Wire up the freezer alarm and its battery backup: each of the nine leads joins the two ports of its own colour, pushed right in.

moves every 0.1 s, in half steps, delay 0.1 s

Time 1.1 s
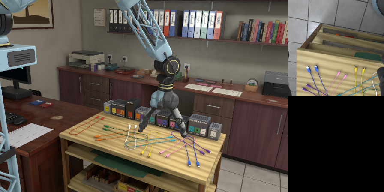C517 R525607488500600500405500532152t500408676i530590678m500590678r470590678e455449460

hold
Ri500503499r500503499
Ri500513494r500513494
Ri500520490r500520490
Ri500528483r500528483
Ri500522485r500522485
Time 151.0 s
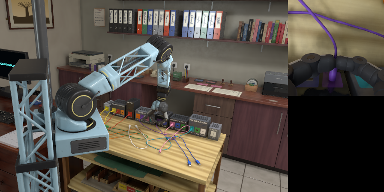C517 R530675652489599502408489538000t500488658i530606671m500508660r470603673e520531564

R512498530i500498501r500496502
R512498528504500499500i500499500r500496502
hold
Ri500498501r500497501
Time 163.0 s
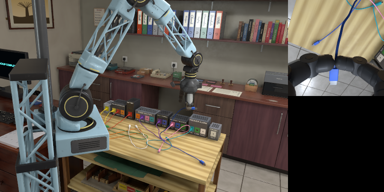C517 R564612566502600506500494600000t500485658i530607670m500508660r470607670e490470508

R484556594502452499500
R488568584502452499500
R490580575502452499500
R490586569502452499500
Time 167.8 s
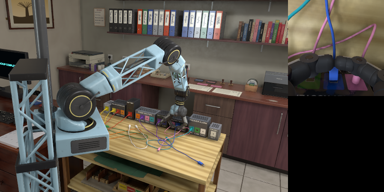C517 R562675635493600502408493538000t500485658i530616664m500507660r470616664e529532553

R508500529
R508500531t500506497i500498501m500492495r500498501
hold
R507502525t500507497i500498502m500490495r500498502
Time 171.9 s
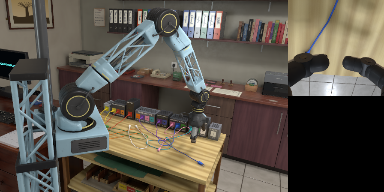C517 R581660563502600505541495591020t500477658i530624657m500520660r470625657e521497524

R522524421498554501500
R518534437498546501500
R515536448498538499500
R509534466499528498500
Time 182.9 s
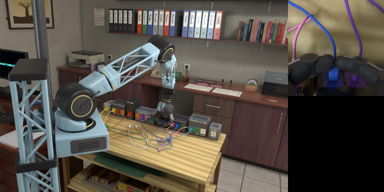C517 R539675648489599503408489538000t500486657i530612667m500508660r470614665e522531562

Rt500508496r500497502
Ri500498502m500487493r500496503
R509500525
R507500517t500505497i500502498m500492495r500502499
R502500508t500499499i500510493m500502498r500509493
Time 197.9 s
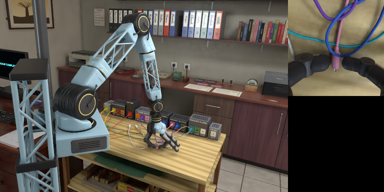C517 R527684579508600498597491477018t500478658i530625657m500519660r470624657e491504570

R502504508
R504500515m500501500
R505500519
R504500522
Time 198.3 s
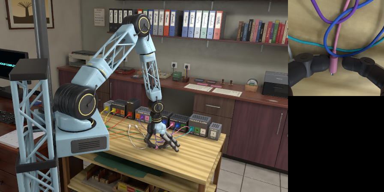C517 R528685581508600498597492477018t500479658i530625657m500519660r470624657e491504571

R505500519
R504502514
R502504506
Rt500499501
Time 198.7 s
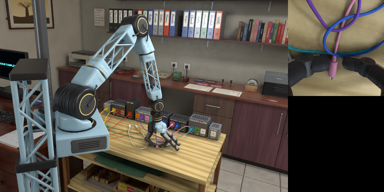C517 R529685584508600498597492477018t500479657i530625657m500520660r470624657e489506573

hold
hold
R499502504m500499499
R500500508
R499502513m500499500
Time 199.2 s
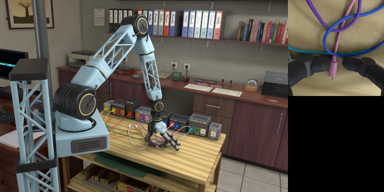C517 R529685585508600498597492477018t500479657i530625657m500520660r470624657e489506573

R499504513
Rt500498501
Rm500500501
Rt500498502
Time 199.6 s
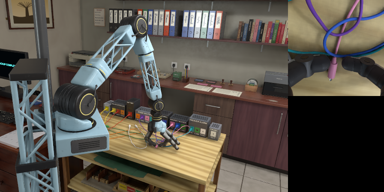C517 R529685587508600498597492477017t500479657i530625657m500519660r470624657e488506574

Rm500501501
Rt500500501m500499500
Rt500504500m500495500
hold
Rt500504500
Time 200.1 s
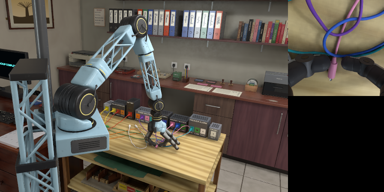C517 R529685587508600498597491477012t500481657i530625657m500516660r470624657e488506574

Rt500504500m500500501
Rt500499500m500499500
Rt500501499i500497503m500496498r500497503
Rt500502498i500493506m500493497r500495505
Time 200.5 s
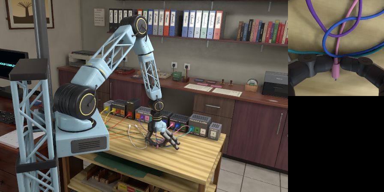C517 R529685587508600498597491477010t500483657i530625657m500516660r470624657e488506574

Ri500493506m500493497r500493506
R499494498t500502500i500492506m500496499r500492506
R498486494t500501500i500492506r500492506
R497482490t500502500i500492506r500492506
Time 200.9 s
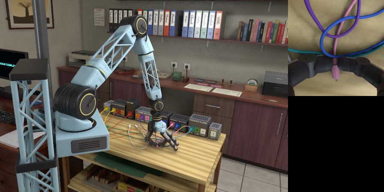C517 R529684587508600498597491477005t500484657i530617664m500512658r470616664e487506574

R496482486t500503499i500492505m500496499r500492505
R498482484i500493505m500495498r500492505
R498480484t500504499i500493504m500494498r500492505
R499472490i500493504m500493497r500492505
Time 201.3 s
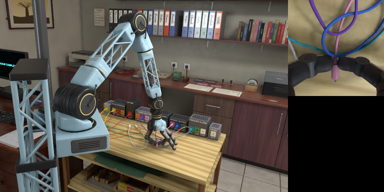C517 R528680583508600498597491477004t500484657i530607671m500512659r470606671e486501571

R499464496r500492504
R498472501t500505498i500494503
Ri500495503r500496502
Ri500495502r500496501
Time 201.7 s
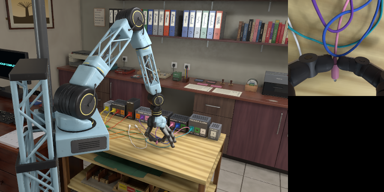C517 R528675583508600498597491477004t500485658i530599674m500512660r470598675e483498569

hold
hold
R499484502500490500500i500498501m500492496
R498468507502478499500
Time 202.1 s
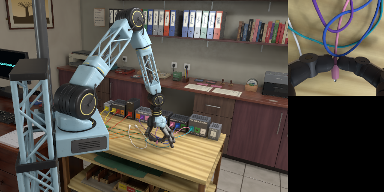C517 R528675583508600498597491478004t500485658i530596676m500512660r470594676e483498569

R496454509502466499500
R497450511502460499500
R496446516500452500500
R493440521500446500500
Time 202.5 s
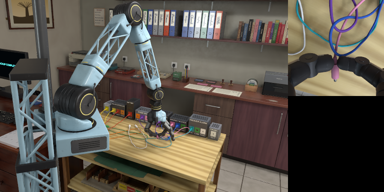C517 R527664586509600502599491507004t500485658i530594677m500512660r470594676e480489561

R490438525500442500500
R488442532502442501500
R486450541502440501500
R486456547502440501500
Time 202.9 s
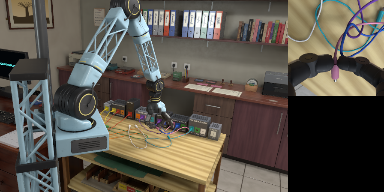C517 R525653592507600506590491543004t500485658i530594677m500512660r470594676e478483554

R482462555501440502500
R478470558501442502500
R477480560502442501500
R478488562502442501500
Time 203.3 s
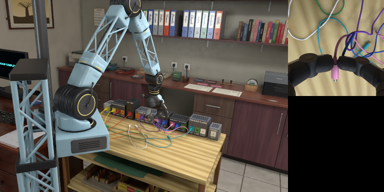C517 R520646605503600509560491580004t500485658i530594677m500512660r470594676e480480548

R478494564502440501500
R476498565501440502500
R476500565501442502500
R477500567501442502500
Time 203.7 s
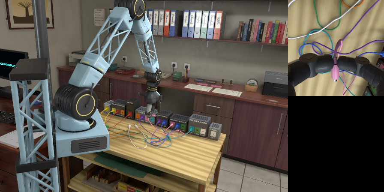C517 R515645618498600510521491597004t500485658i530594677m500511660r470594676e485483550

R477502567501440502500
R479504566502440501500
R480510564503442503500
R480516564501442504500
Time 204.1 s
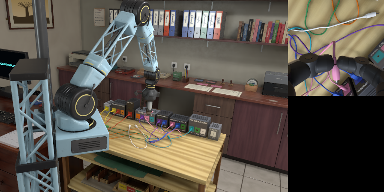C517 R510646632493599508478490597000t500487657i530594677m500507658r470594676e492490554

R482524563501442502500t500504499r500500501
R483530561501440502500m500496499e528554540
R486538556501440502500e528560542
R491544550500442500500m500495498e530564542
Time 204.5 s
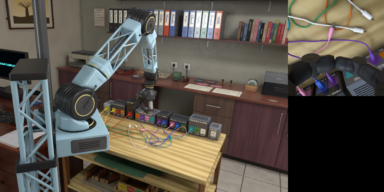C517 R507652644488599503439490579000t500488657i530594677m500507658r470595676e498501562

R496548545500446500500t500504499e531566537
R496548538501450502500t500504498e526564534
R496534524501466502500t500501500i500499500m500499500r500499500e517542522
Ri500506497r500506497e506516509
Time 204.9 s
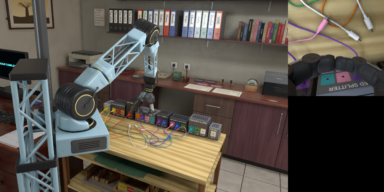C517 R506662652487599499416489554000t500488657i530594677m500507659r470594677e503514569

Ri500510495m500499500r500510495
Rt500500499i500512494r500512494
Ri500509495r500509495
R500500500500502500500i500506496m500499499r500506496
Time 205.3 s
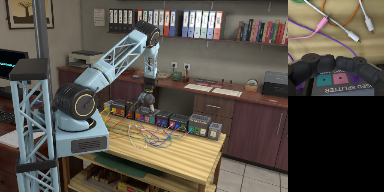C517 R506661652487599499416489553000t500487657i530605671m500508659r470605671e503514569

R499500498500510500500t500498500i500508495m500502500r500507495
R501502496500522500500t500493501i500512491m500509501r500513491
R500502494500532500500t500490501i500515489m500512501r500513490
R500502494502540499500t500492500r500511492
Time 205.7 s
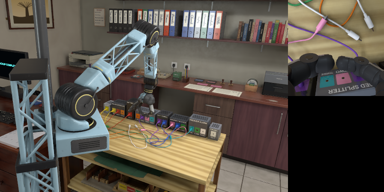C517 R506662652487599500422490562006t500484658i530615664m500513660r470616664e503513569

R500504494501548498500i500507495r500507494
R500506492499554498500
R499504490500558500500i500501499
R498504486502560499500
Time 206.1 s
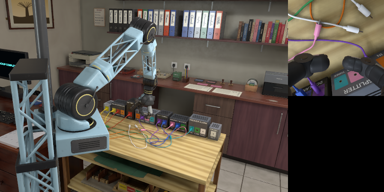C517 R506663650489599505453490588019t500478657i530624657m500520660r470621661e497509570

R497504482501560498500r500503497
R492502477499558498500r500503497
R488504470499558498500r500503497
R487504466499558498500r500503497
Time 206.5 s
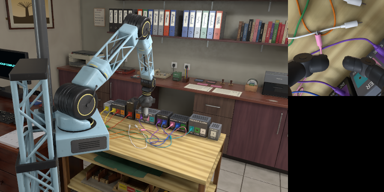C517 R505664646493599509494490599020t500477658i530625657m500520660r470619662e489503571

R487504468499558498500r500503497
R489504474499558498500r500507494
R492504479499558498500r500507494
R496504485499558498500r500508493
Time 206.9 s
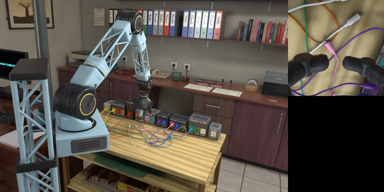C517 R503665640499599511536490593020t500477658i530625657m500520660r470622660e479499573

R497504488499558498500r500503497
R500504492499558498500
R498504494498558501500
R501506496498558501500
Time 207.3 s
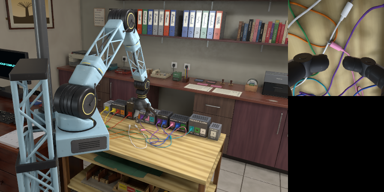C517 R503666638503599510567490573020t500477658i530625657m500520660r470624657e472498576

R501506496498558499500
R501504498499558498500
R502504499499558498500
R504506501498558501500
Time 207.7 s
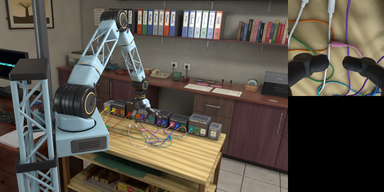C517 R503667637507599507592491539020t500477658i530625657m500520660r470625657e462500581

R506506507498558501500
R509504512498558501500e447528533
R511504516498558499500e449532535
R511504518498558499500e457534531
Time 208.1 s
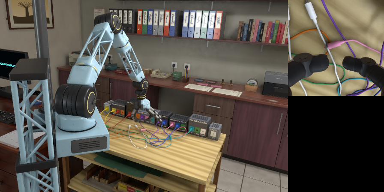C517 R505668639509600502600492498020t500477658i530625657m500520660r470625657e452504587

R512506513498558501500e462534529
R511506509500558500500e466532526
R506504507500558500500
R504504501500558500500
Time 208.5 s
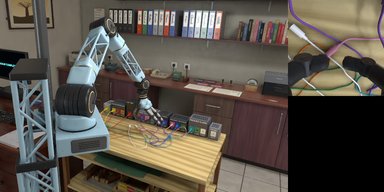C517 R507669642508600497587491452020t500477658i530625657m500520660r470625657e443512594

R504504499498558501500
R503506497498556501500
R501506496500550500500
R503504495501544502500
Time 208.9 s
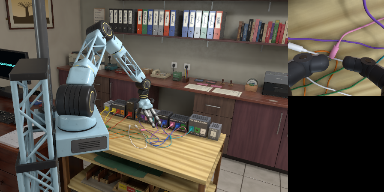C517 R508670641506600493565491424020t500477658i530625657m500520660r470625657e439517597

R500502494501536502500
R503502495500528500500
R499502496500516500500
hold
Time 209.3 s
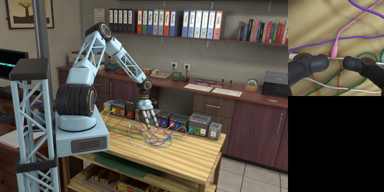C517 R508671640504600492544491410020t500477658i530625657m500520660r470625657e437519598

hold
hold
R499514498m500499500
R499530496t500501500
